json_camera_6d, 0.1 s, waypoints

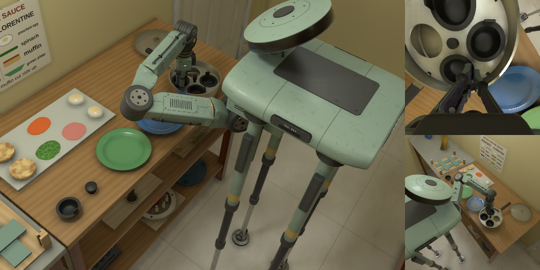R -84 -216 1716, -9 66 75, 16 75 -64, 3. Base. Camera 1226, 9 -65 -75
{"arm": {"position": [-0.084, -0.216, 1.716], "rotation": [0.984, -0.060, 0.170, 0.157, 0.752, -0.640], "gripper": 0.003}, "base": [0.000, 0.000, 0.000]}

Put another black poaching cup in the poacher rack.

{"arm": {"position": [-0.085, -0.211, 1.722], "rotation": [0.985, -0.054, 0.164, 0.148, 0.755, -0.639], "gripper": 0.000}, "base": [0.000, 0.000, 0.000]}
